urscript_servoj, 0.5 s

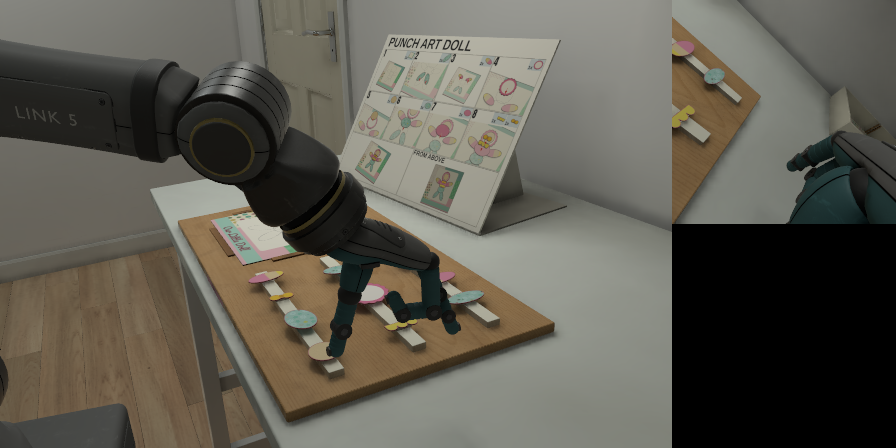R joints -1 -8 -20 109 13 44 -26, 455 -97 868, 0 0 -100, 100 0 0, 61, tips 13 -11 103, 13 89 104, 5 37 62. Torso joints 298. Camera 334 -497 1129, 18 91 -36, 97 -22 -7
servoj([-0.0196, -0.1460, -0.3486, 1.9040, 0.2201, 0.7717, -0.4523])
rq_move(63)
set_thumb([0.013, -0.011, 0.103])
set_index([0.013, 0.089, 0.104])
set_middle([0.005, 0.037, 0.062])
set_torso([0.298])

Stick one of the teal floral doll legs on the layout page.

servoj([-0.0724, -0.1466, -0.3601, 1.9122, 0.3232, 0.8070, -0.6409])
rq_move(113)
set_thumb([0.013, 0.001, 0.100])
set_index([0.012, 0.075, 0.097])
set_middle([0.005, 0.037, 0.063])
